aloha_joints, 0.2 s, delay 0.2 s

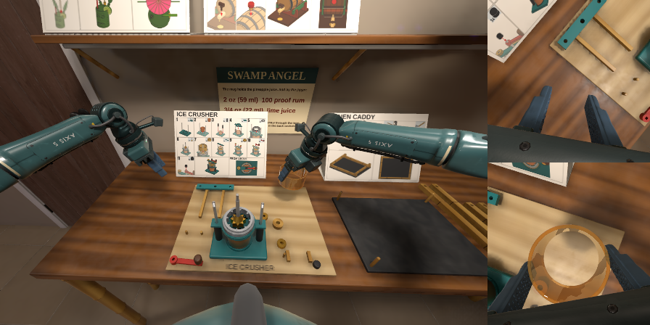R joints 94 39 -100 90 -94 63 22, 570 -157 164, 30 18 -94, 51 -86 -1, 89. L joints 78 52 -73 79 -86 81 -38, 562 287 184, 15 -30 -94, -89 -45 0, 44. Torso joints 409. Base. Camera 116 2 551, 80 2 -61, 2 -100 0
[1.367, 0.909, -1.268, 1.386, -1.508, 1.410, -0.657, 0.40, 1.642, 0.688, -1.753, 1.571, -1.640, 1.098, 0.376, 0.81, 0.409, 0.000, 0.000, 0.000]

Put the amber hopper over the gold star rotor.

[1.367, 0.909, -1.268, 1.386, -1.508, 1.410, -0.657, 0.40, 1.756, 0.645, -1.699, 1.752, -1.595, 1.217, 0.519, 0.72, 0.409, 0.000, 0.000, 0.000]
